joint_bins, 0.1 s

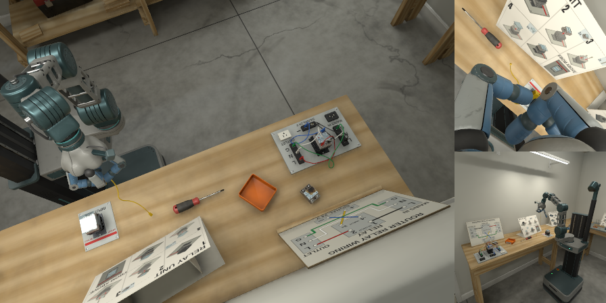R joints 7 88 -4 74 -41 87 119, 247 -384 1231, 0 -38 -92, -99 -10 4, 1, tips 0 -9 133, -24 0 99, 0 12 132, -131 0 131. Torso joints 573. Base. Camera 519 -735 1996, 7 38 -92, 93 -36 -7

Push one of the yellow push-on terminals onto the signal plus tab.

128 129 128 128 127 128 129 0 128 128 128 128 128 128 128 128 128 128 128 128 128 128 128 128
